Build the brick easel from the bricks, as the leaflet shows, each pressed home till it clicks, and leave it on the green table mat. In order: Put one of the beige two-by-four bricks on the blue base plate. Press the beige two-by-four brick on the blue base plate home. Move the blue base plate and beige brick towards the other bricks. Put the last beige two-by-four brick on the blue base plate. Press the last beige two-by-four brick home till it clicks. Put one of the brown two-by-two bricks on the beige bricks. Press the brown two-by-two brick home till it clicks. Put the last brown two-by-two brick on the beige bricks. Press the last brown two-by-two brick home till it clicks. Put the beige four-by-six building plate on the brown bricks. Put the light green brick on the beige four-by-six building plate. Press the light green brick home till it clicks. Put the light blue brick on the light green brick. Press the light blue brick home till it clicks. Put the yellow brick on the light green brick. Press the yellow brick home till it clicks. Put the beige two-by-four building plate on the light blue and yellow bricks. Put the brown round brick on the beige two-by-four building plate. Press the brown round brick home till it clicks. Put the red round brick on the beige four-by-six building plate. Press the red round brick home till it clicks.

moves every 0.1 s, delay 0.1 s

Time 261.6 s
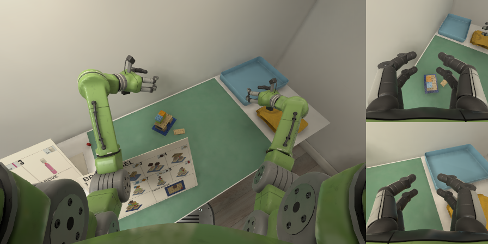C561 R593665380480558579597499525042t519471647i518529646m482529647r482471647e568624263 L467631371548558566582499442043t518529647i518471647m482471647r482529647e450635263 E500560

hold
hold
hold
hold
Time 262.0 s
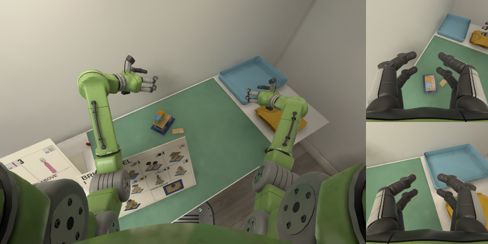C561 R591665382479557579597500525042t519471647i518529646m482529647r482471647e564624266 L466631372547558567582500442043t518529647i518471647m482471647r482529647e446635265 E500560

hold
hold
hold
hold
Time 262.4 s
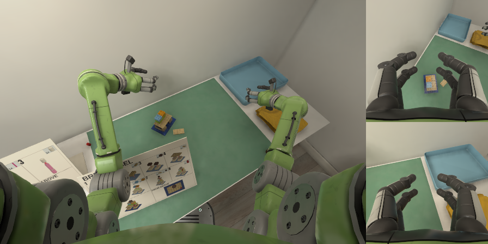C561 R592665381480557579597500525042t519471647i518529646m482529647r482471647e566624265 L466631371548558566582499442043t518529647i518471647m482471647r482529647e448635264 E500560

Lt500501500i500499500m500498500r500501500
Lt500510503i500490503m500490503r500510503
Lt500524504i500474504m500474504r500526504
Lt500536501i500464501m500463501r500537501
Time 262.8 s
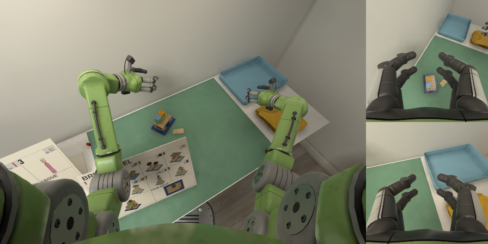C561 R591665382479557579597500525042t519471647i518529646m482529647r482471647e565624265 L466631371547558567582499442049t518533648i518468647m482468648r482532648e447635265 E500560

Lt500531498i500467497m500467497r500533497
Lt500519496
Lt500509497r500508497
hold
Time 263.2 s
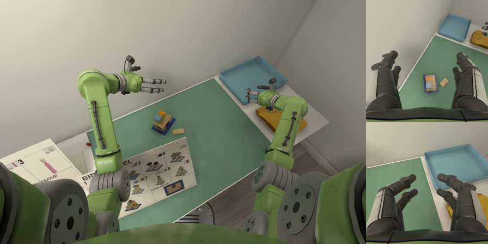C561 R592665381479557579597500525042t519471647i518529646m482529647r482471647e565624265 L466631371547558567582499442126t518571648i518429648m482429648r482571648e447635265 E500560

Lt500501499m500499499
L502503498499501501500t500490500i500504500m500504500r500496500
L509511495498503502500t500487500i500510500m500510500r500491500
L518522491496505504500t500488500i500511500m500511500r500489500
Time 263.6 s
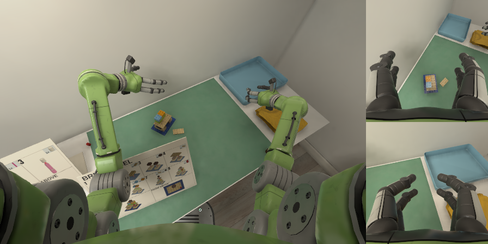C561 R592665381479557579597500525042t519471647i518529646m482529647r482471647e565624265 L466631371547558566582499442126t518574646i518427647m482427647r482573647e448635265 E500560

L526532487494507506500t500492499i500510499m500510499r500490499
L531538485492509507500t500495500i500510499m500510499r500490499
L532541484491510507500t500496500i500510500m500510500r500489500
L531542484492510508500t500495500i500511500m500511500r500488500
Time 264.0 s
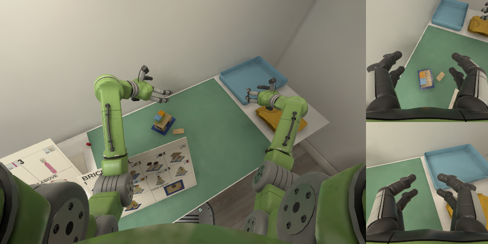C561 R592665381479557579597500525042t519471647i518529646m482529647r482471647e565624265 L477645367548567556575501434099t518557646i518442647m482442647r482558647e450637262 E500560

L530543483492511509500t500494500i500512498m500512498r500487497
L528544482491512510500t500493500i500511494m500511494r500488493
L525544482491512511500t500492500i500512488m500512488r500487487
L522544483491512511500t500492497i500512486m500512486r500488487
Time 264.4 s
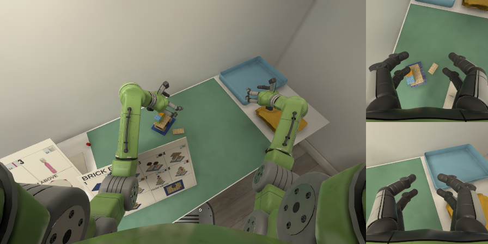C561 R591665381479557579597500525042t519471647i518529646m482529647r482471647e565624265 L488661360547578542565501424080t518551647i518455646m482455646r482544645e454638262 E500560

L518541485492512512500t500491493i500506492m500506492r500496493
L514540486492513513500t500491490i500504495m500504495r500497496
L510537489493513513500t500488487i500502498
L506534493493513513500t500489495i500505498m500505498r500495498
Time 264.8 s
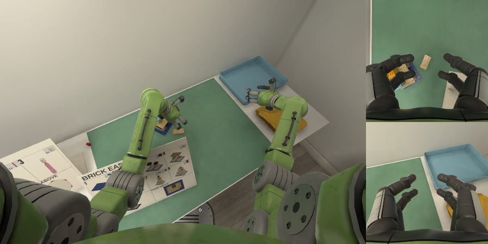C561 R591665381480557579597500525042t519471647i518529646m482529647r482471647e565624265 L498683352536591521548501412054t518538640i518469632m482469632r482531631e457638265 E500560

L503531497494512513500t500503503i500501500m500501500r500499500
L500528500495512514500t500503500
L497526504496513514500t500500495
L495524507496512514500t500496495i500501500m500501500r500499500
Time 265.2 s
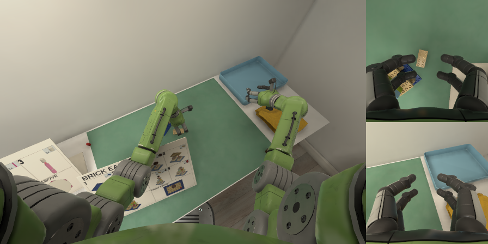C561 R591665381480557579597500525042t519471647i518529646m482529647r482471647e565624265 L499697351519598507531501405047t518534636i518471630m482471630r482529630e462636273 E500560

L494524508497511513500t500493498i500512496m500512496r500489496
L495523506498509510500t500502501i500499500m500499500r500501500
L496522503500505506500t500500499i500497501m500497501r500503501
L498518500t500501499i500494502m500494502r500506502
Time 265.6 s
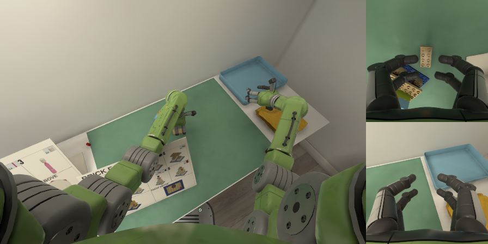C561 R591665381480557579597500525042t519471647i518529646m482529647r482471647e565624265 L496708353502600500515499401036t518529632i518477629m482477629r482523629e467633282 E500560

hold
L499501499
Li500499500m500499500
hold
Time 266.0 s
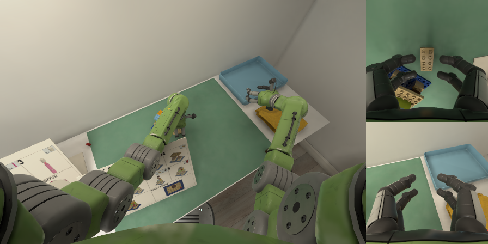C561 R591665381479557579597500525042t519471647i518529646m482529647r482471647e565624265 L496713354499600500513500401043t518530630i518471631m482471631r482529631e468633283 E500560

hold
hold
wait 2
L500507499499500499500
L500514498
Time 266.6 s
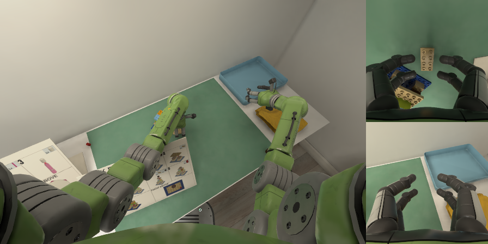C561 R591665381479557579597500525042t519471647i518529646m482529647r482471647e565624265 L496713354500600500513500401043t518530630i518471631m482471631r482529631e468633283 E500560

L499516498
L499514498
L498513498
L498511498
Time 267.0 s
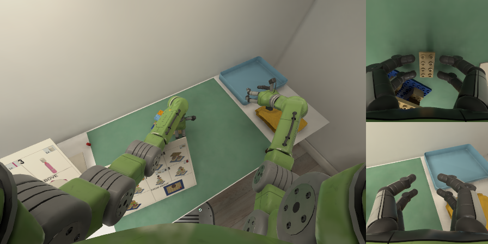C561 R591665382479557579597500525042t519471647i518529646m482529647r482471647e565624266 L496719354500600500513500401043t518530630i518471631m482471631r482529631e469632286 E500560

L498508498
hold
hold
Lt500496500i500503500m500503500r500497500
Lt500491500i500508500m500508500r500492500
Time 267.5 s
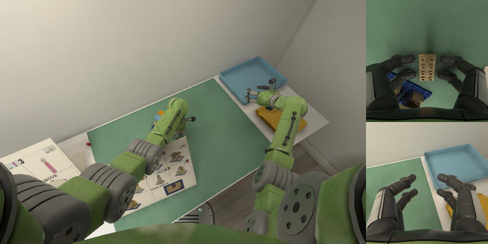C561 R591665382479557579597500525042t519471647i518529646m482529647r482471647e565624266 L496721355500600500513500401043t518530630i518471631m482471630r482529631e469631288 E500560

Lt500498500i500502500m500502500r500498500
Lt500495498i500509497m500508497r500492497
Lt500502500i500502500m500502500r500498500
Lt500498501i500504501m500504501r500496501
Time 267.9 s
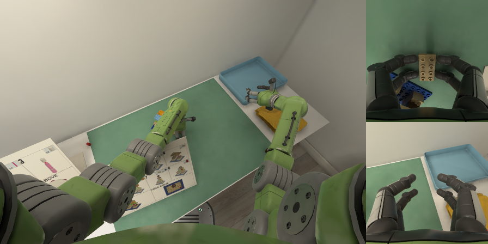C561 R591665382479557579597500525042t519471647i518529646m482529647r482471647e565624266 L496721355500600500513500401033t518524630i518475631m482475630r482525630e469631288 E500560

Lt500501500i500503500m500503500r500497500
Lt500499499i500504498m500504498r500496498
L498502497i500504498r500496498
L498500497
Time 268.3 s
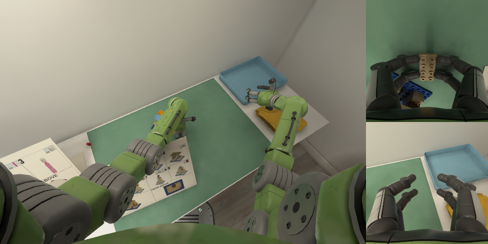C561 R591665382479557579597500525042t519471647i518529646m482529647r482471647e565624266 L496721355500600500513500401028t518524630i518480630m482479630r482522630e469631288 E500560

L498498497
L498495497t500499500m500503499
L498493497t500498499i500503499m500504499r500495498
L498490497i500504498m500505498r500494498
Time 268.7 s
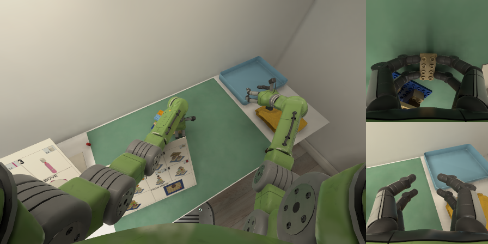C561 R591665382479557579597500525042t519471647i518529646m482529647r482471647e565624266 L496720355500600500513500401027t518523630i518481629m482480629r482521630e469632287 E500560

L499487497t500497499i500505498r500493497
L499485497i500506497m500506497
L499485497t500496498i500507497m500507497r500491496
L499490498m500508497
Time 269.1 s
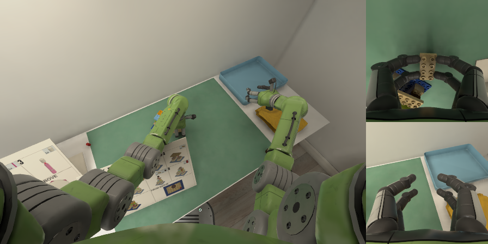C561 R591665381479557579597500525042t519471647i518529646m482529647r482471647e565624265 L496714354500600500513500401026t518523630i518481629m482480629r482521630e468632284 E500560

Lt500495498i500509496m500509496r500490495
L499499499m500510496r500489495
Lt500494497i500510495m500511495r500488494
L499498500i500511495r500487494
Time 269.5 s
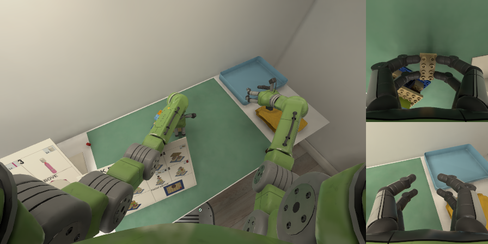C561 R591665381479557579597500525042t519471647i518529646m482529647r482471647e565624265 L496712354500600500513500401026t518523630i518481629m482480629r482521630e468632284 E500560

L495492502500496500500t500493496i500512494m500512494r500486493
L491483504500491500500m500513494e496501501
L486475507500486500500t500492496i500513493m500514493r500485492
L482470509500483500500t500491496i500514493r500484492
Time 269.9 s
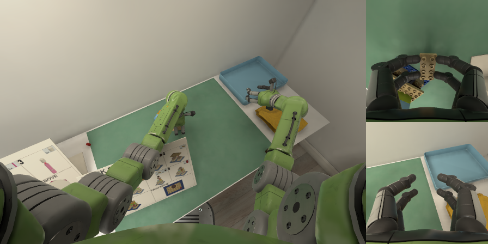C561 R591665381479557579597500525042t519471647i518529646m482529647r482471647e565624265 L495708355500600500519500402026t518523629i518481629m482480629r482521630e467632283 E500560

L482466512501482500500i500515492m500515492r500483491
L481468511500481500500
L481472511500481500500t500490495i500517491m500517491r500481490
L481478511500481500500
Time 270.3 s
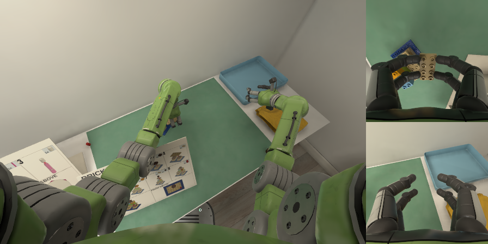C561 R591664381479557579597500525042t519471647i518529646m482529647r482471647e565624265 L487694360501600501544500410026t518522630i518481629m482480629r482522630e465629285 E500560

L481485511500481500500t500489494i500518490m500518490r500480489
L480490511499481500500
L481496511500481499500t500488494i500519489m500519489r500479488
L481500511500481499500
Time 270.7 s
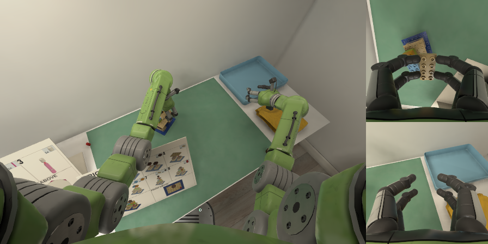C561 R591664381479557579597500525042t519471647i518529646m482529647r482471647e565624265 L479687365501600500568500427026t518522630i518481629m482480629r482522630e462626289 E500560

L481502510500482500500
L483503510500483500500
L488508507500488500500
L493511503501493500500
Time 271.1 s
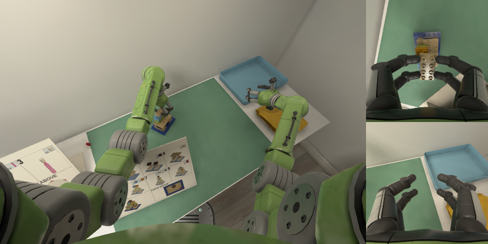C561 R592664381479557579597500525042t519471647i518529646m482529647r482471647e565624265 L472688370502600500585499447026t518522630i518481629m482480629r482522630e459623293 E500560

L496510501501497500500
L498507499
L500503499
L500502499
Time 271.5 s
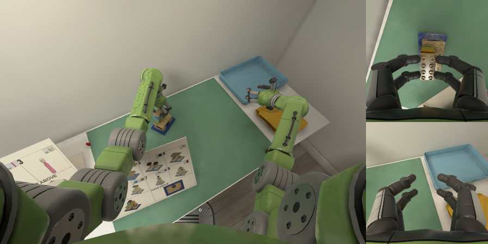C561 R591664381479557579597500525042t519471647i518529646m482529647r482471647e565624265 L470693371502600500588499453026t518522630i518481629m482480629r482522630e459623294 E500560

hold
hold
hold
L498500497500500499500
L498501496
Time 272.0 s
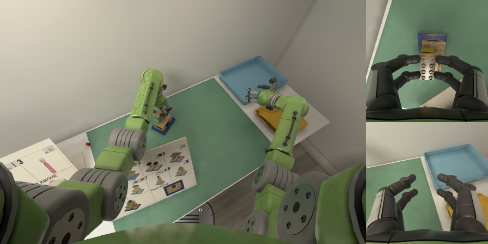C561 R591665381479557579597500525042t519471647i518529646m482529647r482471647e565624265 L470693371502600501588499453026t518522630i518481629m482480629r482522630e459624294 E500560

L498502497
L499503498
L499504498
L499506498
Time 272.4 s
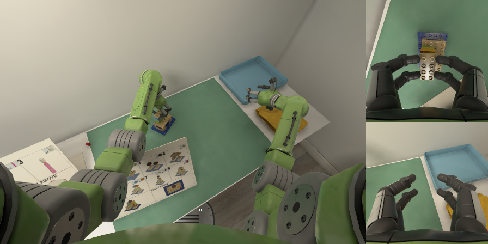C561 R592664381479557579597500525042t519471647i518529646m482529647r482471647e565624265 L470694370503600501588498453026t518522630i518481629m482480629r482522630e458624293 E500560

L499506499
L499504499
L500501499
L500501498
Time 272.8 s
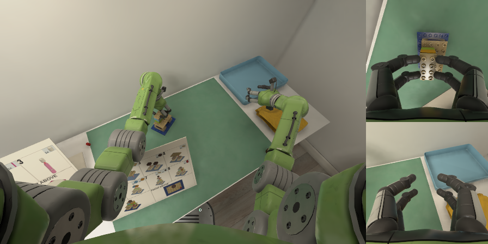C561 R591665381479557579597500525042t519471647i518529646m482529647r482471647e565624265 L470697370503600500588498453026t518522630i518481629m482480629r482522630e458625294 E500560

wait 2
L499505497
L499510496
L499513495
L499516494
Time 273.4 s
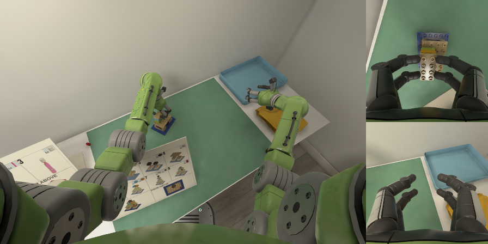C561 R591664382479557579597500525042t519471647i518529646m482529647r482471647e565624265 L469697371503600501588498453026t518522630i518480629m482480629r482522629e458625294 E500560

L499518493
L499517493
L499517493499500500500
L499516493
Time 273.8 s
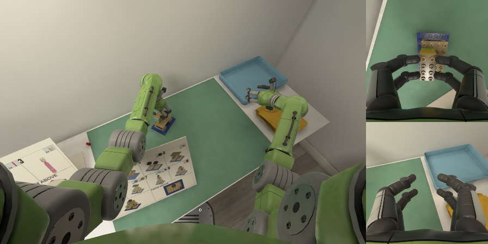C560 R591665382479557579597500525042t519471647i518529646m482529647r482471647e565624266 L469698371503600502588499453026t518522629i518480629m482479628r482522628e458625295 E500560

L499512495
L499507496
L499503497
L499500498
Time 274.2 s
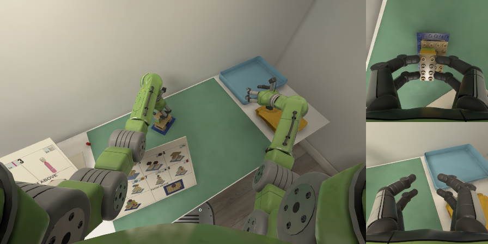C561 R591665382479557579597500525042t519471647i518529646m482529647r482471647e565624266 L470698371503600502588498453026t518522629i518480629m482479628r482522629e458625294 E500560

L499499498
hold
hold
hold
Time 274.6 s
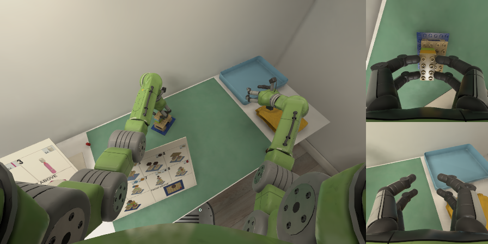C561 R591664381479557579597500525042t519471647i518529646m482529647r482471647e565624265 L470698370503600501588498453026t518522629i518480629m482480629r482522629e458625293 E500560

hold
hold
L499500498
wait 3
Lt500494497i500510495m500510495r500489495
Lt500500501i500501500m500501500r500499500
Lt500501500i500499500m500499500r500501500
Lt500502500i500498500m500498500r500502500
Lt500503500i500497500m500497500r500503500
Lt500503500i500497500m500497500r500503500
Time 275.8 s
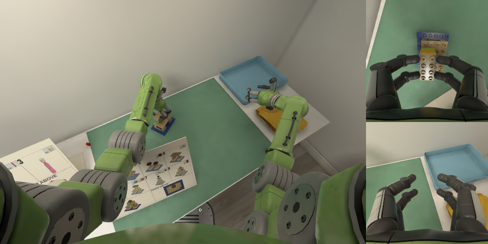C561 R591664381479557579597500525042t519471647i518529646m482529647r482471647e565624265 L469698370503600501588498453029t518524630i518479629m482479629r482523629e458625293 E500560

Lt500506500i500493501m500494501r500506501
Lt500505501m500494502
Lt500503501i500495501
Lm500497501
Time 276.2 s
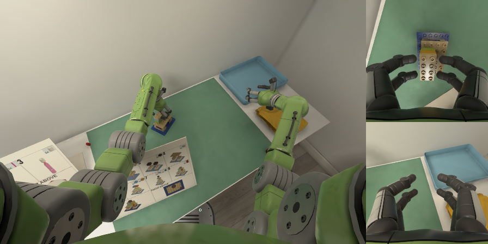C561 R591664381479557579597500525042t519471647i518529646m482529647r482471647e565624265 L469698370503600501588498453041t518530630i518473630m482473630r482528630e458625293 E500560

hold
Li500499500
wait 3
L500497499
L499495498
L499491498
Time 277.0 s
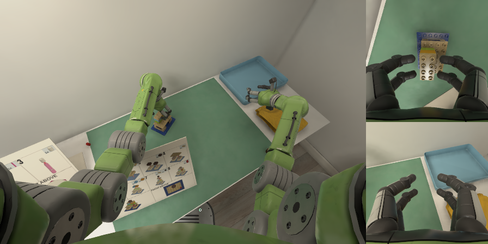C561 R592664381479557579597500525042t519471647i518529646m482529647r482471647e565624265 L470697370503600501588498453043t518530631i518471630m482471631r482529630e458625293 E500560

L499488498
L500484499
L499483499
L499484499
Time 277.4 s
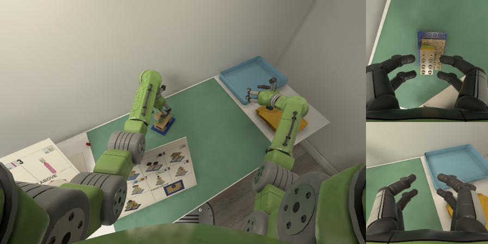C561 R592664381479557579597500525042t519471647i518529646m482529647r482471647e565624265 L470692369503600501588498453043t518530631i518471630m482471631r482529630e458625292 E500560

L499487499
L500492499
hold
hold
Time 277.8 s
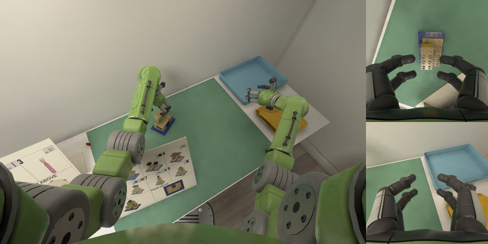C561 R591664381479557579597500525042t519471647i518529646m482529647r482471647e565624265 L469688370503600501588498453043t518530631i518471630m482471631r482529630e458623292 E500560

hold
R505507492499499500500t500495500i500506500m500505500r500495500 L492493499504499498500
R513515485498497499500t500490500i500510500m500509500r500491500 L485484499508498497500
R520524477498496499500 L477476498513497495500
R525528471497496499500 L472471498516496494500
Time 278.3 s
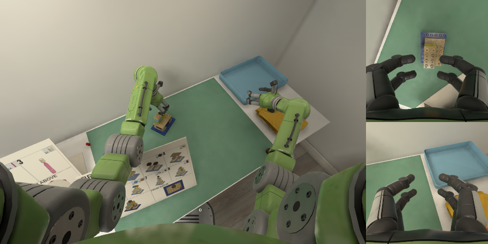C561 R594668378478559578596500527052t519466647i518534646m482533647r482466647e566624264 L467685370505600507589499454043t518530631i518471630m482471631r482529630e456625288 E500560

R525530465497495499500t500499500 L469467497517496493500
R524528462497495499500 L468464498517496493500
R520526457497496499500m500501500 L467463498517495493500
R518522454497497499500 L466462498517495493500
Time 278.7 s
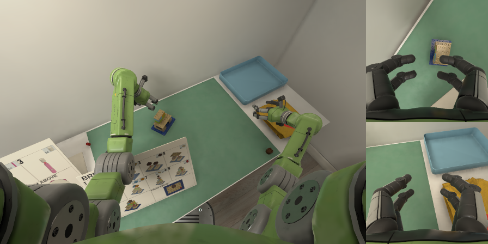C561 R605680365473562574594500534062t519461647i518539646m482538647r482462647e570627262 L455671370513594531591500459043t518530631i518471630m482471631r482529630e450630276 E500560

R515520452498497499500 L466461497517496493500
R515518451498497499500 L465459496517496493500
R514518450498497499500 L464458495518495494500
R514517451498497499500 L464458495518495494500
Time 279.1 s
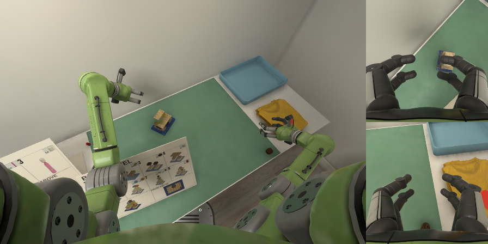C561 R612690345471564571592500538062t519461647i518539646m482539647r482462647e570629255 L441654370520582554594500465043t518530631i518471630m482471631r482529630e445632267 E500560

R513519456498498499500 L466460495517496495500
R512521463497498500500 L468461495515496495500
R507522478 L475470496512497496500
R503519492 L482479497509498498500
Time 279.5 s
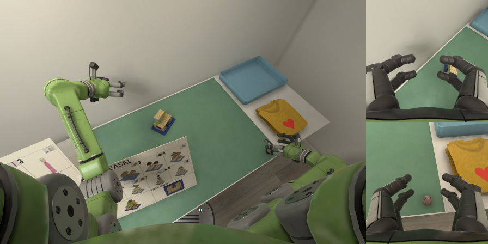C561 R617698326469566568591500541062t519461647i518539646m482539647r482462647e572631251 L426636369522564574596500471043t518530631i518471630m482471631r482529630e442632262 E500560

R500512498 L491489499
R500504499500500499500 L497496499
hold
L499500498
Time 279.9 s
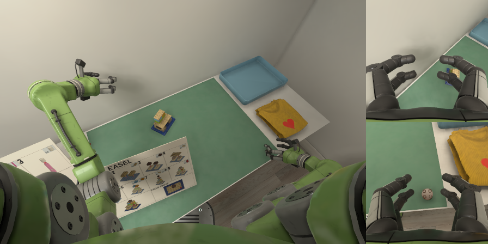C561 R618704324468567568591501542062t519461647i518539646m482539647r482462647e573632251 L422630369522558579596501473043t518530631i518471630m482471631r482529630e440632261 E500560

hold
hold
R500508500t500506500i500494500m500494500r500506500
R499517500t500511500i500489500m500489500r500511500
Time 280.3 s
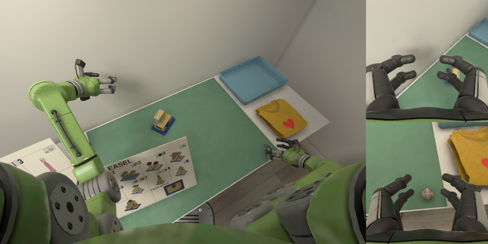C561 R618704324469567568591500542062t519461647i518539646m482539647r482462647e573632251 L422630368522558579596501473043t518530631i518471630m482471631r482529630e441632261 E500560

R499520500t500512500i500488500m500488500r500512500
R500517500t500512500i500488500m500488500r500512500
R500510499t500504499i500495499m500494499r500506498
Rt500514496i500480494m500480494r500521493
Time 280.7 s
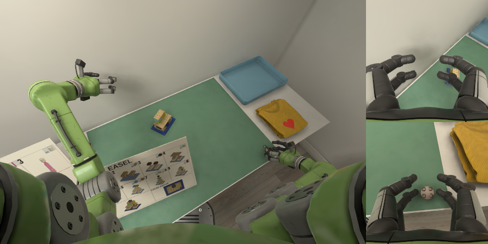C561 R618711324468567568591500542036t519475647i518527646m482526647r482474647e576634252 L422630368522558579596501473043t518530631i518471630m482471631r482529630e441632260 E500560

Rt500502500i500497500m500497500r500503500
Rt500507498i500490497m500487496r500513496
Rt500513494i500482492m500473489r500526489
Rt500497501i500505502m500498500r500501500
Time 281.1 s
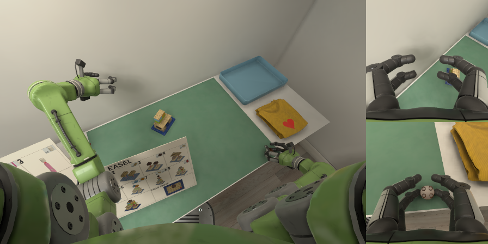C561 R618712324469567568591500542018t519482645i518516644m482522646r482479646e576634253 L422630368522558579596501473043t518530631i518471630m482471631r482529630e441632261 E500560

Rm500499501r500500501
hold
hold
Rm500497500
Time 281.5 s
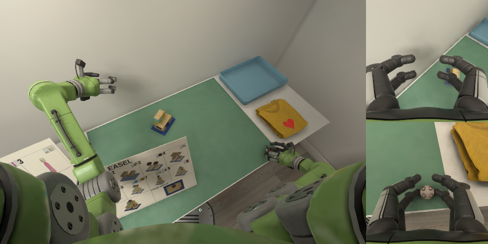C561 R618712324469567568591500542023t519480646i518519646m482523647r482477647e576634253 L422630368522558579596501473043t518530631i518471630m482471631r482529630e441632260 E500560

R500495499r500503500
R500491499
R500485500m500497499r500504499
R499481499m500496499
